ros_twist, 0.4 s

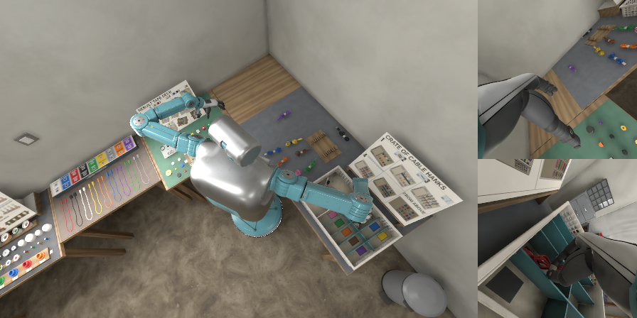R 175 -634 58, -23 14 -96, -52 -85 0, 4, tips 16 32 124, 16 58 126, 7 45 63. L 348 345 308, 0 0 -100, -83 56 0, 96, tips 15 12 123, 21 -106 124, 4 -106 125. Base. Camera -209 -330 1450, 27 32 -91, 45 -88 -17

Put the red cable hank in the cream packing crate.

right_twist: {linear: {x: 0.003, y: -0.002, z: 0.007}, angular: {x: 0.00, y: 0.00, z: 0.00}}
right_gripper: {position: 0.016}
right_thumb: {thumb_x: 0.000, thumb_y: -0.025, thumb_z: 0.000}
right_index: {index_x: -0.003, index_y: 0.031, index_z: -0.002}
right_middle: {middle_x: 0.000, middle_y: -0.003, middle_z: 0.010}
left_twist: {linear: {x: 0.000, y: 0.000, z: 0.000}, angular: {x: 0.00, y: 0.00, z: 0.00}}
left_gripper: {position: 0.096}
left_thumb: {thumb_x: 0.000, thumb_y: 0.000, thumb_z: 0.000}
left_index: {index_x: 0.000, index_y: 0.000, index_z: 0.000}
left_middle: {middle_x: 0.000, middle_y: 0.000, middle_z: 0.000}
cmd_vel: {linear: {x: 0.000, y: 0.000}, angular: {z: 0.000}}
